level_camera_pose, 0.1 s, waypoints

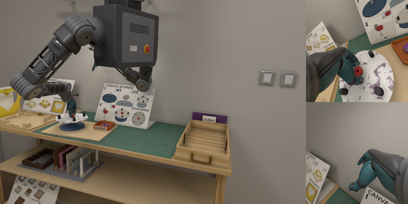R -427 145 1647, -46 85 25, 6 -25 97, 49, tips 15 3 125, 14 90 125, 6 44 74, -10 40 66. L -513 434 1379, 0 100 0, 8 0 -100, 43, tips 15 -18 124, 24 -76 125, 7 -76 125, -10 -40 66. Base. Camera 533, 1 23 97, 100 -5 0
R393536662454585525506475597049t500500500i500500500m500500500r500500500 L372608595500600500508500400043t500500500i500500500m500500500r500500500 B500500500

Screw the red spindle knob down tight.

R393536662455586524505476597050i500501500r500501499 L372608595500600500580500440043i500499500
